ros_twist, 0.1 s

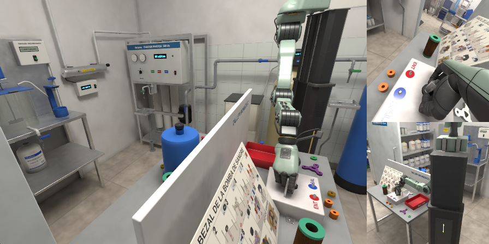R 292 647 60, -22 -1 -97, 57 81 -14, 14, tips 23 32 129, 23 78 131, 8 53 82, -14 50 72. Base. Camera 670 1204 576, 4 -92 -38, -100 -3 -5

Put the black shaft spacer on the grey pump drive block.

twist: {linear: {x: 0.000, y: 0.000, z: 0.000}, angular: {x: 0.00, y: 0.00, z: 0.00}}
gripper: {position: 0.013}
thumb: {thumb_x: 0.008, thumb_y: -0.019, thumb_z: 0.011}
index: {index_x: 0.000, index_y: 0.000, index_z: 0.000}
middle: {middle_x: 0.000, middle_y: 0.000, middle_z: 0.000}
ring: {ring_x: 0.000, ring_y: 0.000, ring_z: 0.000}
cmd_vel: {linear: {x: 0.000, y: 0.000}, angular: {z: 0.00}}
